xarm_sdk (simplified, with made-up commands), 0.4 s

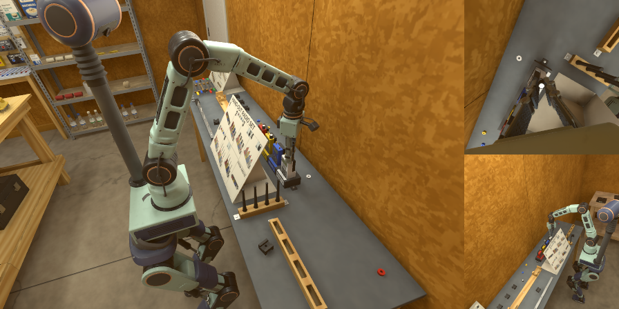R 497 -8 992, 0 0 -100, -72 -69 0, 14. Base. Camera 114 -658 1590, 18 77 -61, 95 -30 -9
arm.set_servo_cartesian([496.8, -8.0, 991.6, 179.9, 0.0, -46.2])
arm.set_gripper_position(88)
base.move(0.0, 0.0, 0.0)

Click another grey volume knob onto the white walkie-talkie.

arm.set_servo_cartesian([496.8, -8.0, 995.6, 179.9, 0.0, -46.2])
arm.set_gripper_position(151)
base.move(-0.2, 0.2, 0.0)
